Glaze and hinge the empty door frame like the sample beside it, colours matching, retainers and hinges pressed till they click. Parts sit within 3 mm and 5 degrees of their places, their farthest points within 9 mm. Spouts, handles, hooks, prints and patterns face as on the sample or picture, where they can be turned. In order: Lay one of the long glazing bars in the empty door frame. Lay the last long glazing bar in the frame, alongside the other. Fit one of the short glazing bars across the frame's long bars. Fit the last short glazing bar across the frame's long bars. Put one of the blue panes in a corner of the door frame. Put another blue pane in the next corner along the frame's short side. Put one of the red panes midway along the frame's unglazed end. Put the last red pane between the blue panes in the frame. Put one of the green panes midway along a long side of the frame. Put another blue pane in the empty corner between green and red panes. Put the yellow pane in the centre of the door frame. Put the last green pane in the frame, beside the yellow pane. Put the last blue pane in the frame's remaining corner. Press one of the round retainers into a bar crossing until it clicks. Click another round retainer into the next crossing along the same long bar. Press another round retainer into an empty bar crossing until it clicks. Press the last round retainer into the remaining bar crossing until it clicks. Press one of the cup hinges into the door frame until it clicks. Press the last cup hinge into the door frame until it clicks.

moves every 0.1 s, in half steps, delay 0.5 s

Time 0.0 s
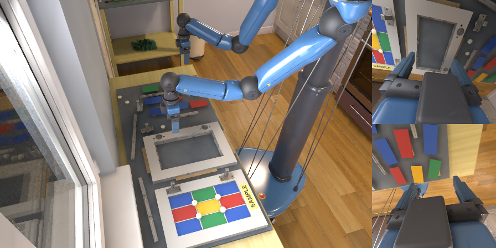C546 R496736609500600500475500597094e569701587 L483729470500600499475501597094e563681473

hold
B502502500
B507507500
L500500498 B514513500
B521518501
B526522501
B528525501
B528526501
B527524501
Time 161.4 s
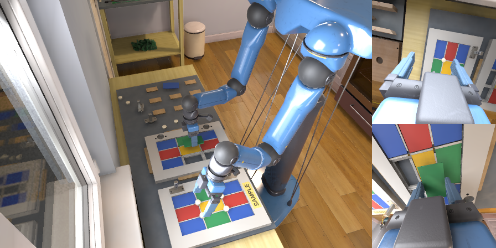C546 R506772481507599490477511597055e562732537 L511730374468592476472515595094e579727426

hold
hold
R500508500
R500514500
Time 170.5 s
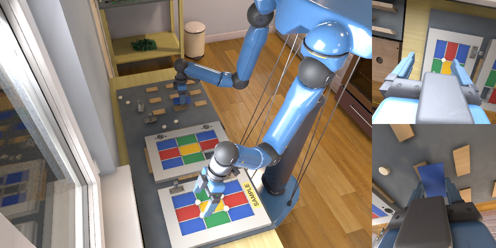C546 R493774558500600497488503599054e570734553 L511730374468592476472515595094e579727426

R549496380494494499500
R549496380494494499500
R549494380494494501500
R551494380494494501500
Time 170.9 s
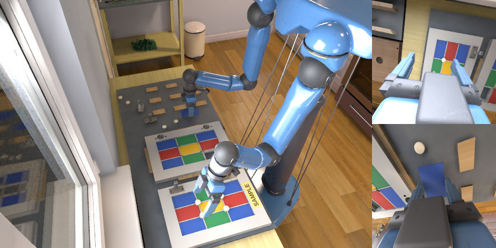C546 R504773532499600494483506598054e580735552 L511730374468592476472515595094e579727426

R551496380494494499500
R549498380496496499500
R545502387496496499500
R532514418
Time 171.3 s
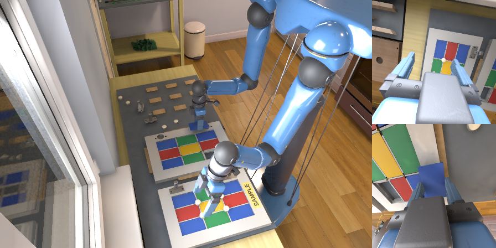C546 R515773506500600491478509597054e580735552 L511730374468592476472515595094e579727426

R519524453
R508518480498500500500
hold
hold
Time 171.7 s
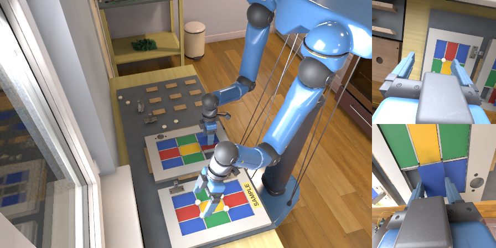C546 R526772480500599488475512596054e575734546 L511730374468592476472515595094e579727426

hold
R500506500
R500514500
R500514500
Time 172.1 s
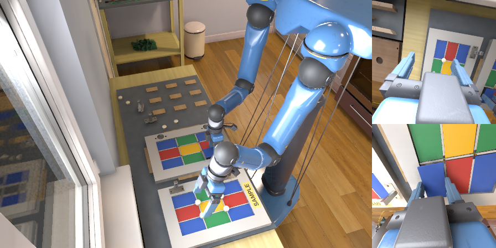C546 R531776467500599486473513596054e573734542 L511730374468592476472515595094e579727426

R500510500
R503504504
R505500505
R503504505508500498500
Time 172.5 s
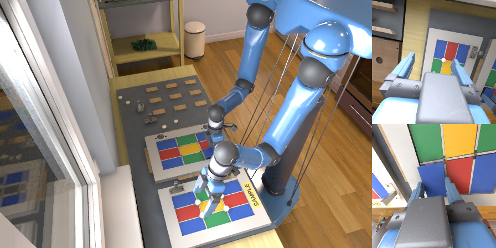C546 R531776468500599486473513595054e573734542 L511730374468592476472515595094e579727426

R500506502516500497500
hold
R500500500504500499500
hold
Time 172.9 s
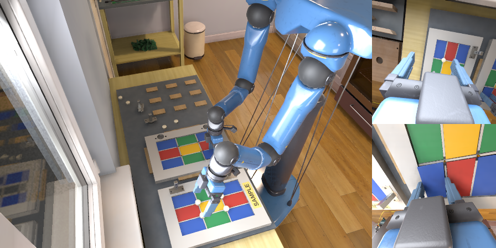C546 R531778468500599486473513595054e573734542 L511730374468592476472515595094e579727426

hold
R500502500500500500510
R500500500500500500506
hold
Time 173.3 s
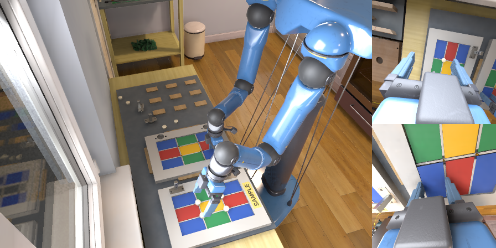C546 R531779468501600493473507596054e572733539 L511730374468592476472515595094e579727426

hold
hold
hold
hold
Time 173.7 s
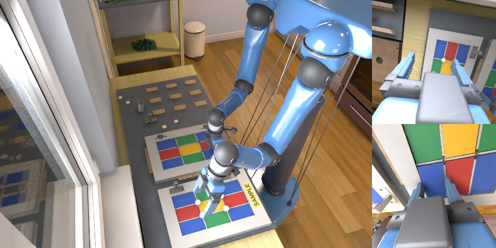C546 R531779468502600493473507596054e572733539 L511730374468592476472515595094e579727426

hold
R493486507
R484472522500502500478
R461470549500510500500
R437476574502518500500
R428484588504526499500
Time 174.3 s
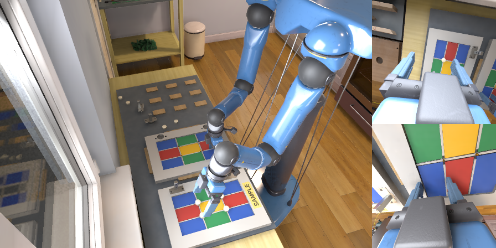C546 R531779468502600493473507596061e572733539 L511730374468592476472515595094e579727426

R425488593504534499500
R423490593504538501500
R423490593506540501500
R423490593504542501500
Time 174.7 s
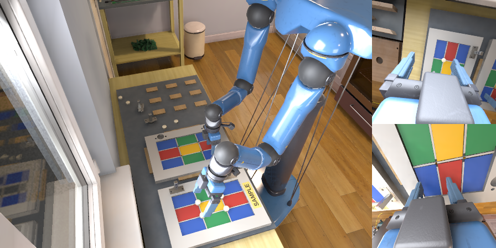C546 R527774473501600493476507597060e572734541 L511730374468592476472515595094e579727426

R421490593505542503500
R421490593505538503500
R424492589504532501500
R437502574504524499500
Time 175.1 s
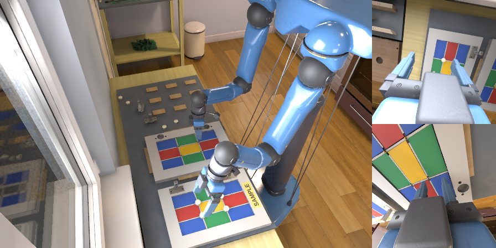C546 R513772491501600495496505600039e570734544 L511730374468592476472515595094e579727426

R456514554504516499500
R475516529
R490514512502502500500
hold
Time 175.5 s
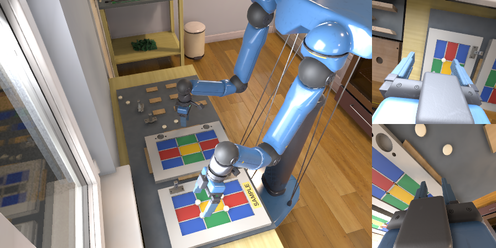C546 R494769514499600498530502595039e565733546 L511730374468592476472515595094e579727426

hold
hold
hold
R500514500
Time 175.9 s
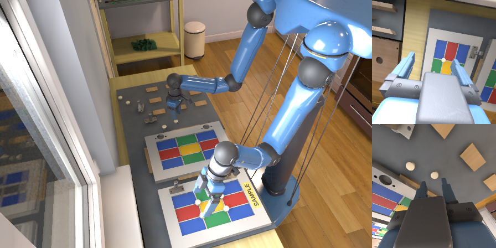C546 R484771526500600500542500591039e559732546 L511730374468592476472515595094e579727426

R502528500
R502540500
R500544500
R500536500
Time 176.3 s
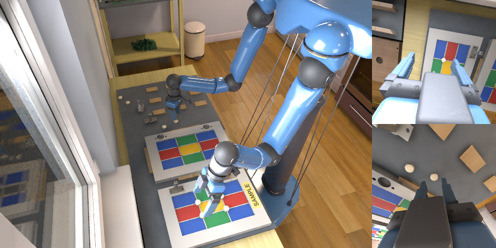C546 R483772526500600500542500591039e558732546 L511730374468592476472515595094e579727426

R500522500
hold
R502502500
R502500500500500500462
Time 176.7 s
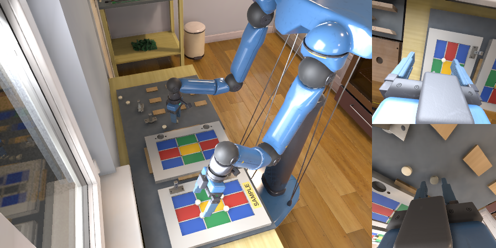C546 R483779526500600500542500591039e559732547 L511730374468592476472515595094e579727426

hold
hold
hold
hold
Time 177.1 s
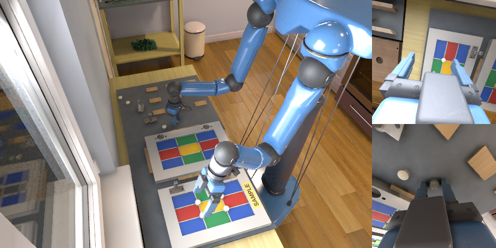C546 R483783526500600500542500591039e560732547 L511730374468592476472515595094e579727426

hold
hold
hold
R500484500
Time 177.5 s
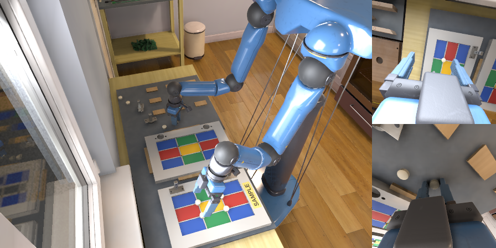C546 R483783526500600500542500591031e560732547 L511730374468592476472515595094e579727426

R501466494
R503452473
R503450446500498500500
R506470419
R508494398500496500500
R510506390500494500500
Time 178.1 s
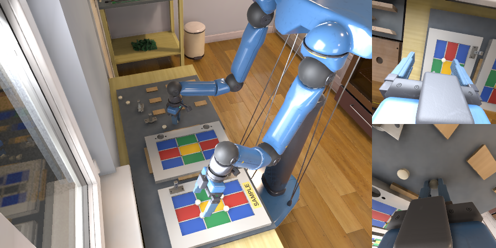C546 R484782526500600500542500591023e560732547 L511730374468592476472515595094e579727426

R510506390498496500500
R509506392498496500500
R509508400
R507506425498498500500
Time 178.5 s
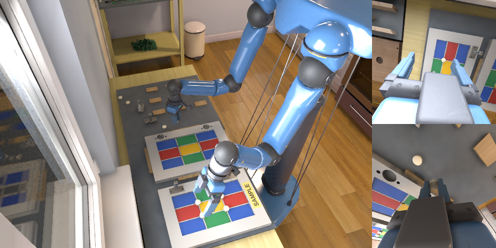C546 R484773515500600500541500591023e557731543 L511730374468592476472515595094e579727426

R505502452
R502500477
hold
hold
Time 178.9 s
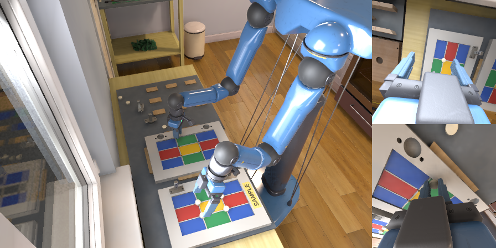C546 R486775491500600501538499593023e552729534 L511730374468592476472515595094e579727426

hold
R500508502
R500514500
R500514500
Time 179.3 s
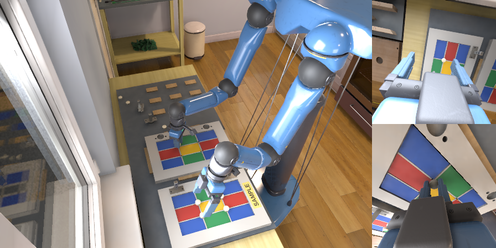C546 R488776479500600500537500593023e550726528 L511730374468592476472515595094e579727426

R500512500
R500516502
R500518502
R500524502
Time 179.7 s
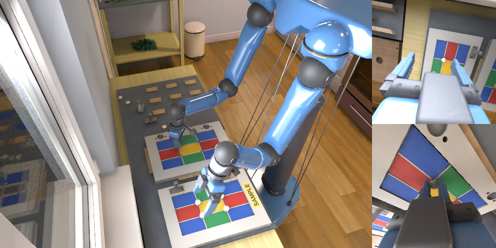C546 R488776479500600500537500593023e550726529 L511730374468592476472515595094e579727426

R500526502
R500528502
R500526502
R500518502
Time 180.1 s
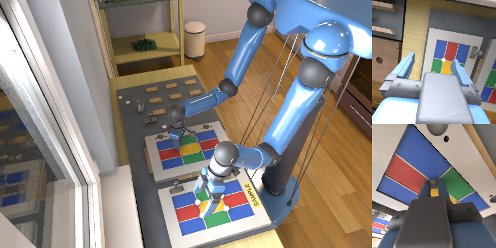C546 R487779479500600500537500593023e550726529 L511730374468592476472515595094e579727426

R500508502
R500506502
hold
R500506500500500500500
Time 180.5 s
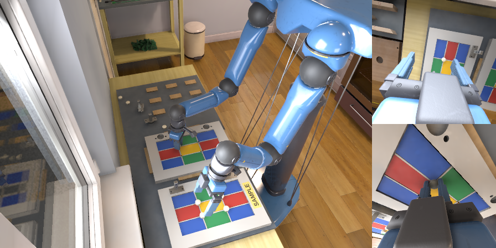C546 R488779479499600500537500593023e550726528 L512730374468592476472515595094e579727426

hold
R500506500500500500510
R500504500
R500502500
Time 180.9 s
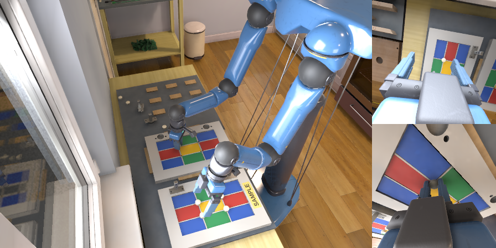C546 R488779479500600500537500593023e550727529 L511730374468592476472515595094e579727426

hold
hold
hold
hold
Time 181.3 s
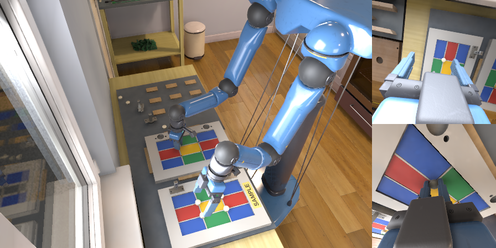C546 R488779479500600500537500593023e550726529 L511730374468592476472515595094e579727426

hold
hold
R497482505
R493466514500500500506
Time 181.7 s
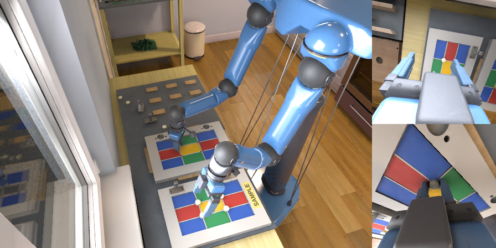C546 R487779479500600500537500593033e550726529 L511730374468592476472515595094e579727426

R479458539500504500500
R465460568500508500500
R453472589500514500500
R448486598500516500500
